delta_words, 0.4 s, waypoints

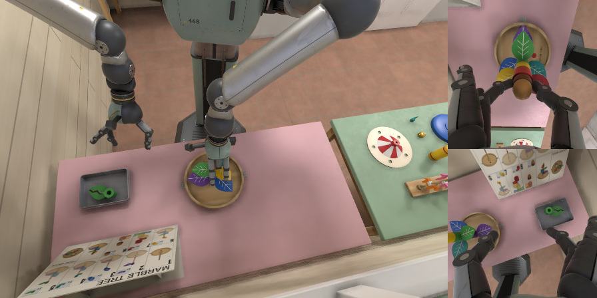R -247 679 312, -5 87 -49, -100 -1 8, 84, tips 0 -52 145, 23 103 129, 0 50 146, -23 99 132. L 22 740 296, 0 100 0, -14 0 99, 28, tips 0 24 144, 23 -88 141, 0 -22 146, -23 -78 145. Base. Camera 1790, 6 91 40, 100 -7 0

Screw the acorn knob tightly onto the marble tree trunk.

R right 0 open 1t500500500i500500500m500500500r500503497 L right 0 ccw 25 open 3t500502500i500500500m500500499r500498500 B500500500
